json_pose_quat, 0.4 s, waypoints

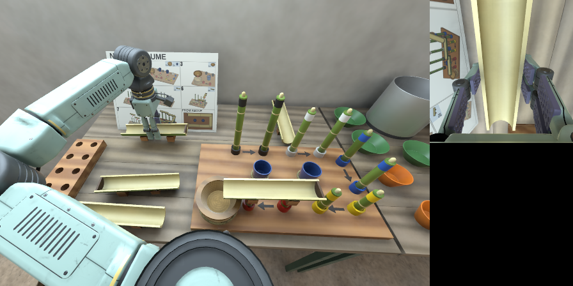R 724 137 77, 1 1 -100, -98 18 -1, 52. Base. Head -8 48. Camera 234 -11 518, 66 -9 -74, -14 -99 0
{"arm": {"position": [0.724, 0.137, 0.077], "rotation": [0.005, -0.640, 0.768, -0.001], "gripper": 0.052}, "base": [0.000, 0.000, 0.000], "head": [-0.140, 0.839]}

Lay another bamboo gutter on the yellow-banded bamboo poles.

{"arm": {"position": [0.626, 0.034, 0.126], "rotation": [0.004, -0.640, 0.769, 0.000], "gripper": 0.043}}
